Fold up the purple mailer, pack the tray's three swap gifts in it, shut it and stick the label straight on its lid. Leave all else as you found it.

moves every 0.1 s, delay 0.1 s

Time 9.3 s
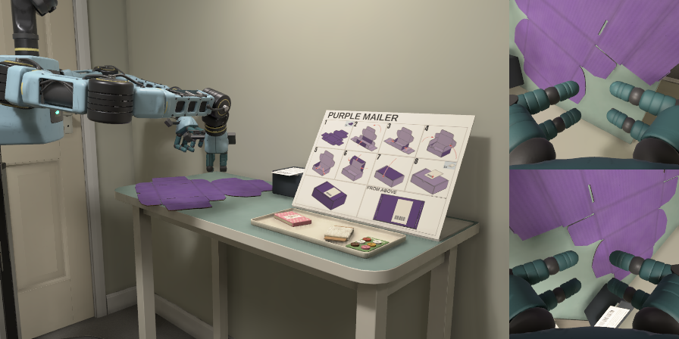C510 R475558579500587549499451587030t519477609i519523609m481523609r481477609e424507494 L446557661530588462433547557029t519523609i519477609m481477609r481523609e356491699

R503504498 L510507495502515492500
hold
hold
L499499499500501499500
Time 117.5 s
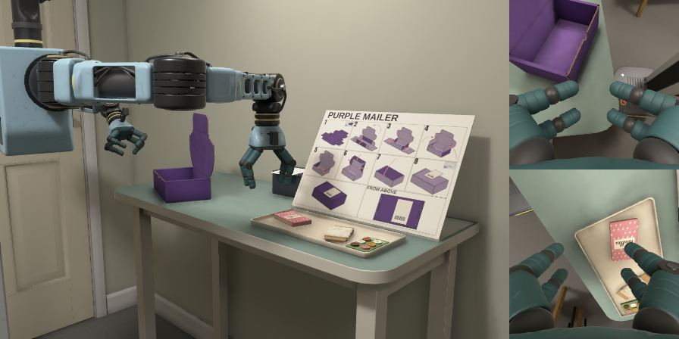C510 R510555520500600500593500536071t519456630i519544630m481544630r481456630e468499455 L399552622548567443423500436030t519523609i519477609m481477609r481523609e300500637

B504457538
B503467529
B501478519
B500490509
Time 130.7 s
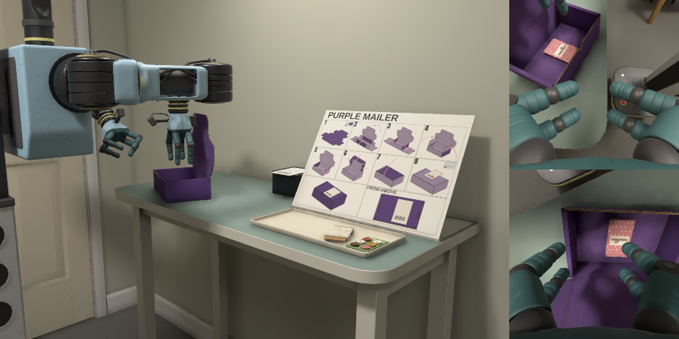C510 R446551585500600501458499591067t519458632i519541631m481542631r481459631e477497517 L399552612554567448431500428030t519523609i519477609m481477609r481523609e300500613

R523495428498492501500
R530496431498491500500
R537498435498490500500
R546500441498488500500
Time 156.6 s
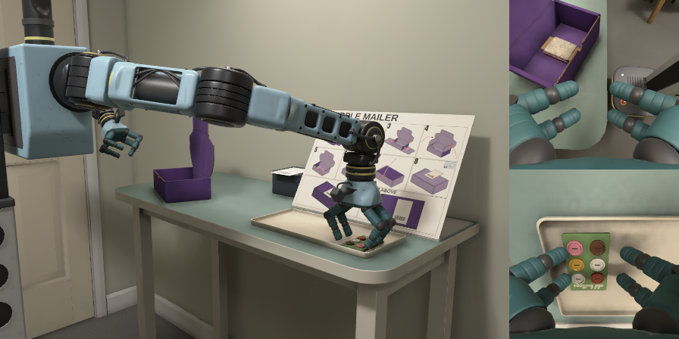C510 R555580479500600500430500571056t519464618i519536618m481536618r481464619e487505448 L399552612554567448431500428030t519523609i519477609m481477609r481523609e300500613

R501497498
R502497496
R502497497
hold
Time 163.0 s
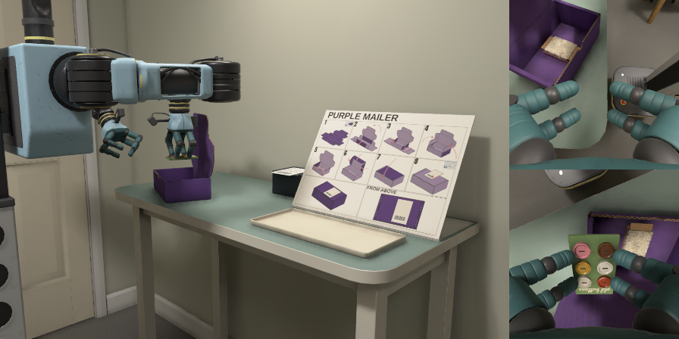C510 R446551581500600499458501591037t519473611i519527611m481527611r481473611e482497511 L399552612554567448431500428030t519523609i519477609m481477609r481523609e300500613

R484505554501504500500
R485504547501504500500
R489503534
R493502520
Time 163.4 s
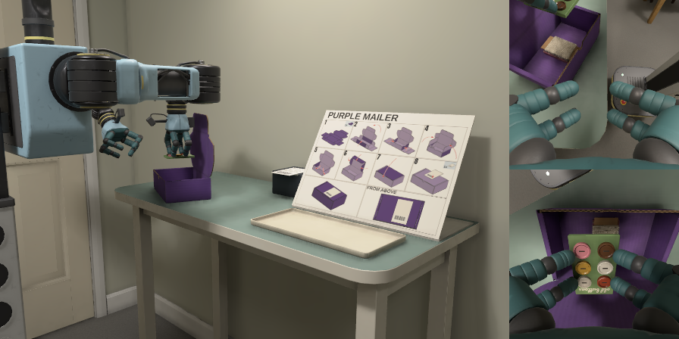C510 R441553598499600498463501593037t519473611i519527611m481527611r481473611e469498525 L399552612554567448431500428030t519523609i519477609m481477609r481523609e300500613

hold
hold
hold
hold
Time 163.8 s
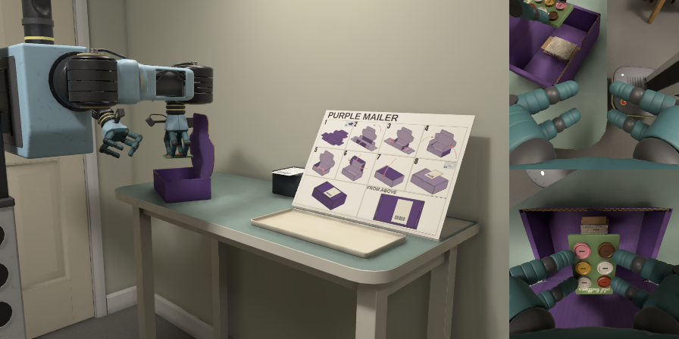C510 R440553602500600499463501593037t519473611i519527611m481527611r481473611e465498529 L399552612554567448431500428030t519523609i519477609m481477609r481523609e300500613

R499511499501500500500
R499523499
R500537499e497516502
R500545499e496519501
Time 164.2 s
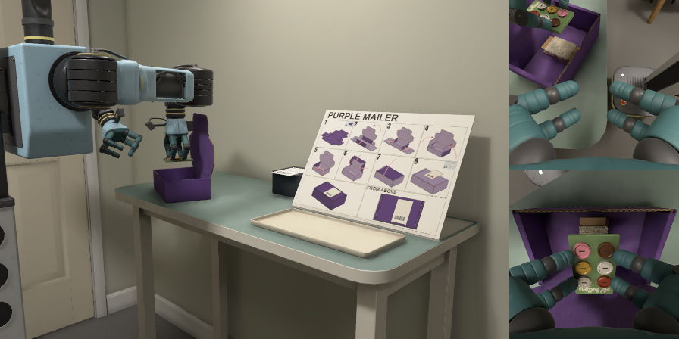C510 R440557602500600500463500593037t519473611i519527611m481527611r481473611e465500529 L399552612554567448431500428030t519523609i519477609m481477609r481523609e300500613

R500545499e495520501
R500539498e495518502
R500530498
R500522498
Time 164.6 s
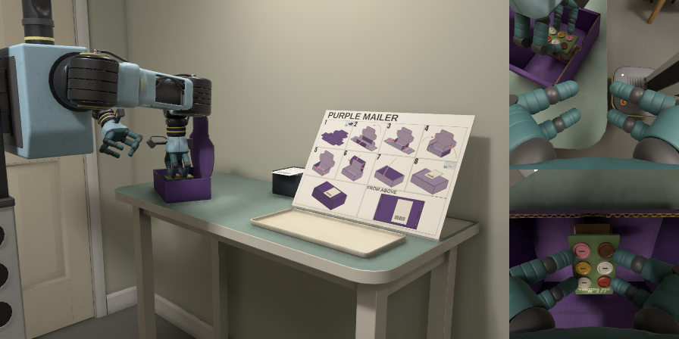C510 R440572602500600500463500593037t519473611i519527611m481527611r481473611e463507529 L399552612554567448431500428030t519523609i519477609m481477609r481523609e300500613

R500513498
hold
hold
hold
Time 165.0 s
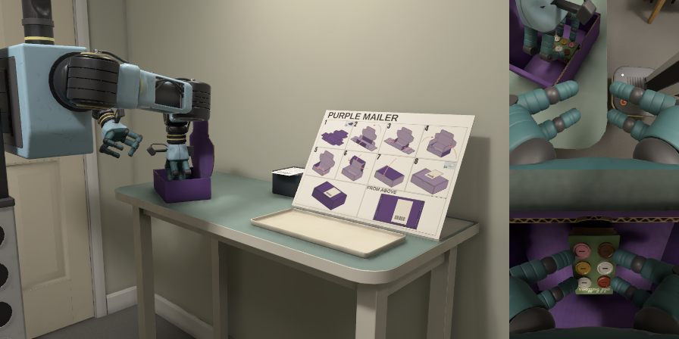C510 R440576602500600500463500593037t519473611i519527611m481527611r481473611e463508529 L399552612554567448431500428030t519523609i519477609m481477609r481523609e300500613

hold
hold
hold
R500499498
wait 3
Rt500506498i500490496m500490496r500509496
Rt500501500i500501500m500499500r500499500
Rt500499501i500501501m500501501r500499501
Rt500496503i500505504m500505504r500496504
Rt500490507i500510507m500510507r500491507
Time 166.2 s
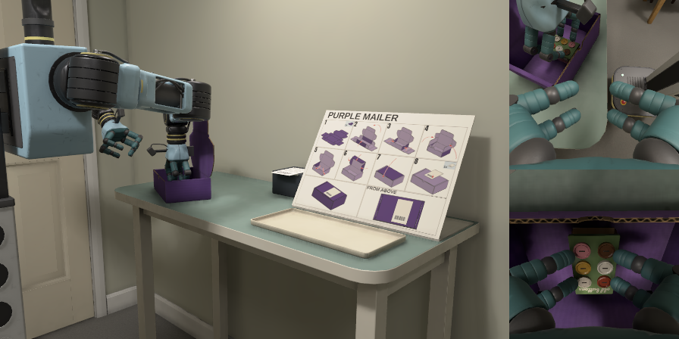C510 R440575602500600500463500593038t519473612i519527612m481527612r481473612e463508529 L399552612554567448431500428030t519523609i519477609m481477609r481523609e300500613

Rt500492506i500508506m500508506
hold
hold
R500498498
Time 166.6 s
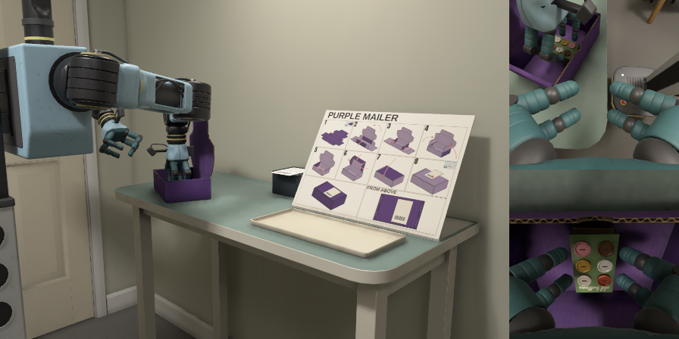C510 R440575602500600500463500593056t519464618i519536618m481536618r481464618e463508529 L399552612554567448431500428030t519523609i519477609m481477609r481523609e300500613

R500497498
R500490498
R500480499
R500466498
R501452496
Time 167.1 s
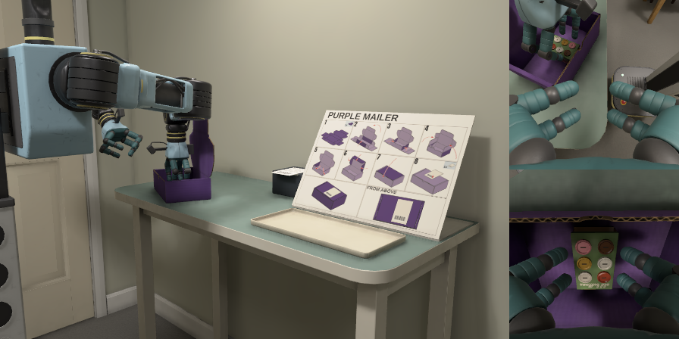C510 R440573601499600500463500593056t519464618i519536618m481536618r481464618e464507529 L399552612554567448431500428030t519523609i519477609m481477609r481523609e300500613

R501447490
R503450482e516474490
R503462480e515479489
R503477485e510487492
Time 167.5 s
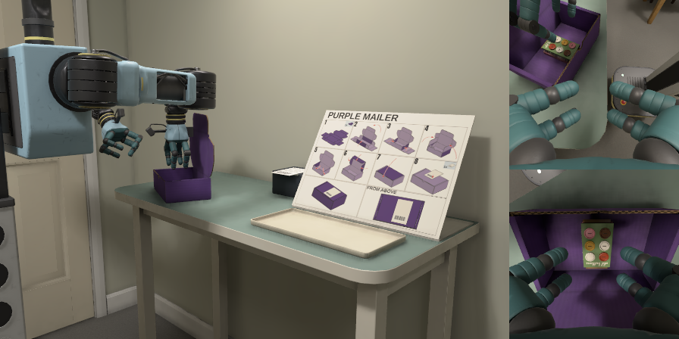C510 R440558599500600501463499593056t519464618i519536618m481536618r481464618e467501527 L399552612554567448431500428030t519523609i519477609m481477609r481523609e300500613

hold
R500496496
hold
hold
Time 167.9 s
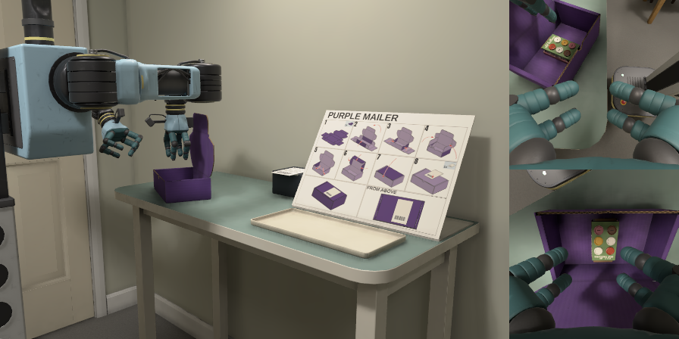C510 R441553596500600500463500593056t519464618i519536618m481536618r481464618e470497525 L399552612554567448431500428030t519523609i519477609m481477609r481523609e300500613

hold
Lt500505507i500495507m500495507r500505507
Lt500518517i500482517m500482518r500519518
Lt500531521i500467521m500467521r500534522
Lt500535515i500466516m500466516r500534516
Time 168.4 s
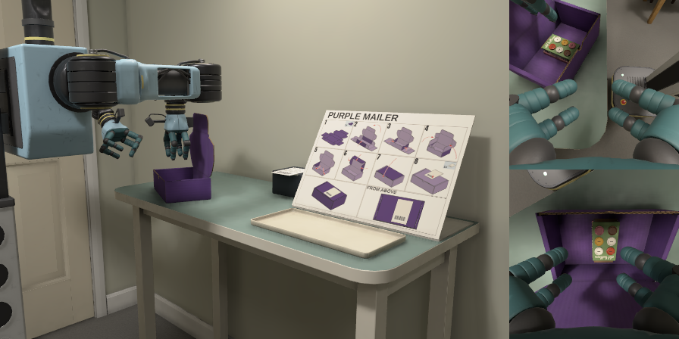C510 R441552596500600500463500593056t519464618i519536618m481536618r481464618e470497524 L399552612554567448431500428040t519529617i519472616m481472616r481528616e300500613

Li500472507m500472507r500528507
Lt500511501r500515501
Lt500505500
hold
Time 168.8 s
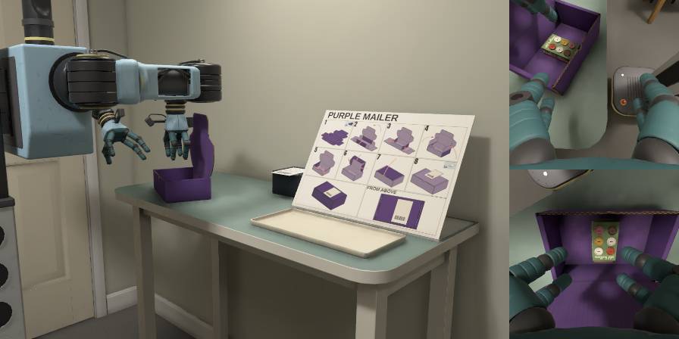C510 R441552596500600500463500593056t519464618i519536618m481536618r481464618e470497525 L399552612554567448431500428110t519563632i519437631m481436632r481564632e300500613

hold
Rt500496504i500504504m500504504r500496504
Rt500486510i500514510m500514510r500486510
Rt500479512i500519512m500520512r500480512
Rt500475509i500522510m500522510r500478510
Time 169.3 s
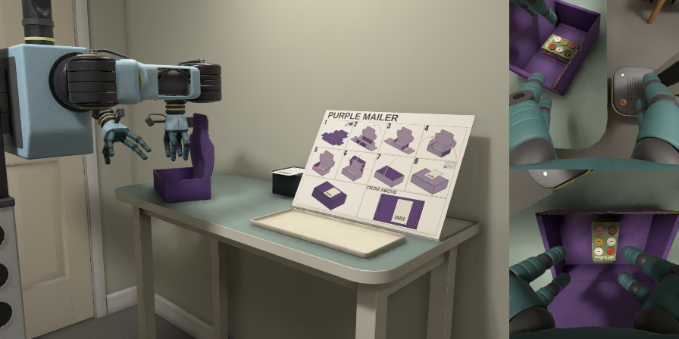C510 R441552596500600500463500593065t519459622i519540622m481540622r481460622e470497525 L399552612554567448431500428111t519566632i519434631m481434631r481566631e300500613

hold
Rt500491501i500512501m500512501r500488501
hold
hold
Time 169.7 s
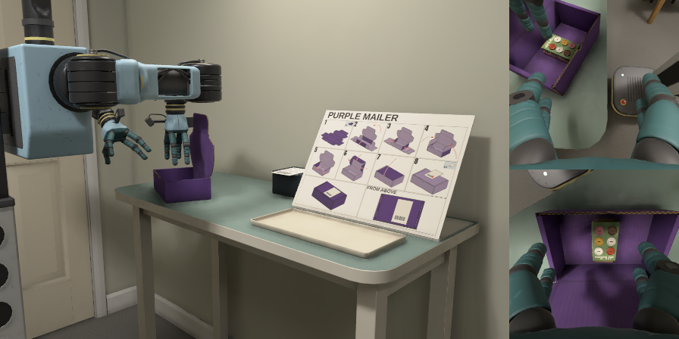C510 R441552596500600500463500593112t519434631i519563631m481563631r481437631e470497525 L399552612554567448431500428111t519566632i519434631m481434631r481566631e300500613

R502499488501504505500t500506500i500494500m500494500r500506500 Lt500494500i500506500m500506500r500494500
R504498478502509510500t500512500i500488500m500488500r500513500 Lt500488500i500512500m500512500r500488500
R507497467503513514500i500488500m500488500
R508496462503515517500t500510500i500489500m500489500r500511500 Lt500490499i500511499m500510499r500489499
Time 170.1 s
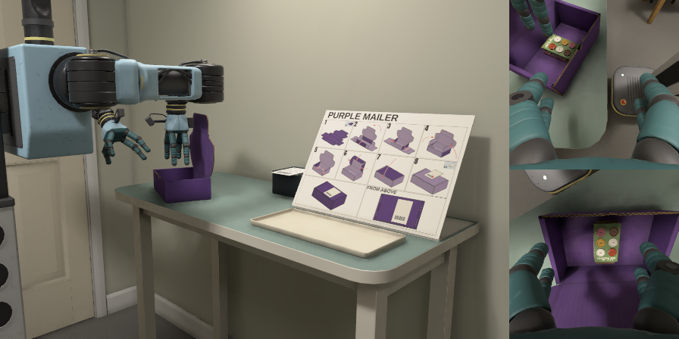C510 R442552593494600501468497595099t519442632i519558631m481558632r481442631e476499519 L399552612554567448431500428100t519558632i519441632m481441632r481559632e300500613

R508496459503515518500t500511500i500489500m500489500r500511500 Lt500496500i500502500m500503500r500498500
R508496458503516519500t500511500i500489500m500489500r500512500 Lt500493500i500512501m500512501r500488501
R508496458503516519500t500510500i500489500m500489500r500511500 Lt500497500i500504500m500504500r500496500
R509496459504516520500t500511500i500489500m500489500r500511500
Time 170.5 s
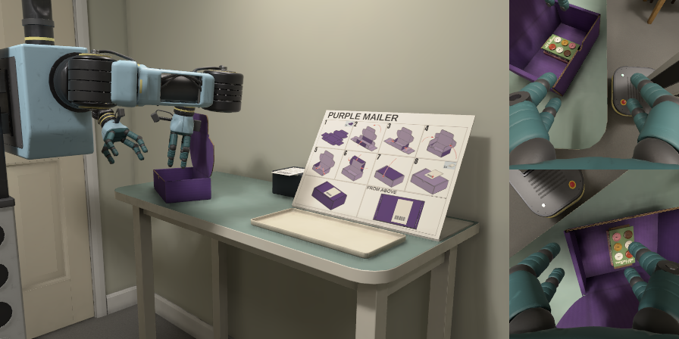C510 R443551582478597507484489598077t519454632i519547631m481547631r481453631e484503507 L399552612554567448431500428086t519551632i519448631m481448632r481552632e300500613

R511497460503516520500t500511500i500489500m500489500r500512500 Lt500494500i500508500m500507500r500492500
R514498461503516520500t500500499i500499500m500499500r500502500e513513439 Lt500483499i500524498m500524498r500476498
R517499463503516519500t500508498i500487498m500487498r500514498e509510438 Lt500496500i500507500m500506500r500494500
R521500465503516519500t500504500i500495500m500495500r500504500 Lt500506499i500493499m500494499r500507499
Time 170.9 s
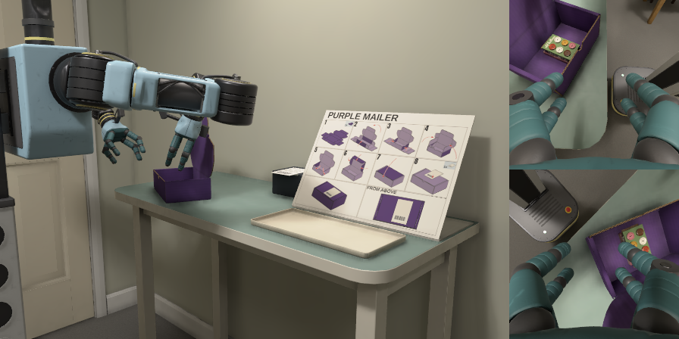C510 R446550570460590517504483599056t519465631i519536631m481536631r481465631e490508488 L399552612554567448431500428067t519542632i519459632m481458632r481541632e300500613

R525502467504516519500t500505500 Lt500511500
R528503469504516520500t500508499i500488498m500488498r500512498
R531504471504516520500t500501500i500501500m500501500r500499500 Li500495500
R534504473503515519500t500499500i500502500m500501500 Lm500498500
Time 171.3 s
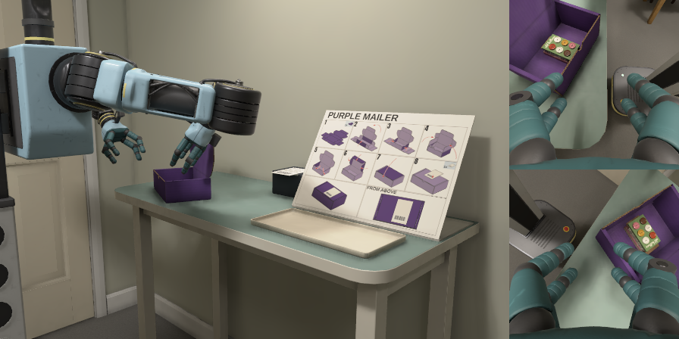C510 R453550560447580529525482595044t519470631i519530631m481530631r481471631e491511468 L399552612554567448431500428077t519548631i519454631m481454631r481546631e300500613

R536505476503515519500
R538505480504516519500
R540506486504516519500i500501500
R542506492504516518500m500501500
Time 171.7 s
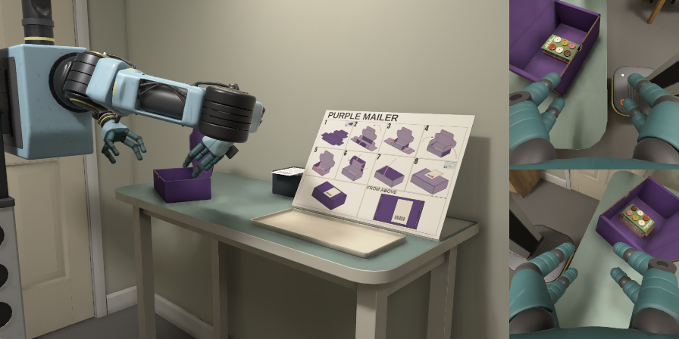C510 R464551553437566541544486589046t519469631i519531631m481530631r481470631e488512454 L399552612554567448431500428080t519548631i519452631m481452631r481547631e300500613

R544507500504516518500
R545507506503515518500
R542507510503514516500e501510512
R537506511503512513500
